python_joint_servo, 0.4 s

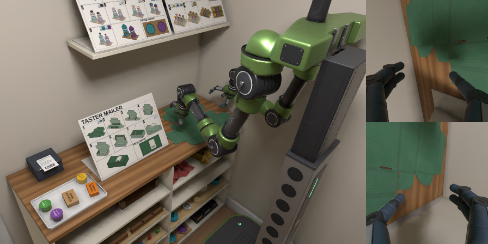R joints 10 5 110 2 -109 -18, 586 -269 975, 71 12 -69, 68 11 72, 90, tips 0 -54 145, 12 53 146, -12 53 146. L joints -15 12 101 0 -107 -6, 614 65 974, 67 -25 -70, -65 26 -72, 89, tips 0 54 146, 12 -53 146, -12 -53 146. Torso joints 702. Base. Camera -333 1032 1845, 56 -61 -56, -71 -70 6
right.servo_j([0.168, 0.088, 1.914, 0.040, -1.895, -0.320])
right.gripper.move(0.090)
right.move_thumb(0.000, -0.054, 0.145)
right.move_index(0.012, 0.053, 0.146)
right.move_middle(-0.012, 0.053, 0.146)
left.servo_j([-0.268, 0.203, 1.765, 0.001, -1.864, -0.105])
left.gripper.move(0.089)
left.move_thumb(0.000, 0.054, 0.146)
left.move_index(0.012, -0.053, 0.146)
left.move_middle(-0.012, -0.053, 0.146)
torso.move(0.702)
base.move(0.000, 0.000, 0.000)

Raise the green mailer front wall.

right.servo_j([0.187, 0.194, 1.635, 0.002, -1.820, -0.348])
left.servo_j([-0.237, 0.385, 1.365, -0.003, -1.744, -0.235])
left.gripper.move(0.090)
